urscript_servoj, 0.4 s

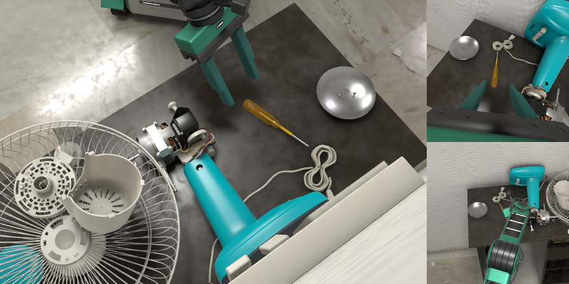R joints -18 44 7 76 -14 33 -28, 985 345 84, 27 42 -87, 86 -50 3, 65. Camera 1404 372 901, -34 -6 -94, -17 98 0
servoj([-0.3214, 0.7625, 0.1207, 1.3351, -0.2356, 0.5827, -0.4884])
rq_move(126)

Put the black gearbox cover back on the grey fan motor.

servoj([-0.1276, 0.6394, 0.1291, 1.7342, -0.3999, 0.1024, -0.5910])
rq_move(124)
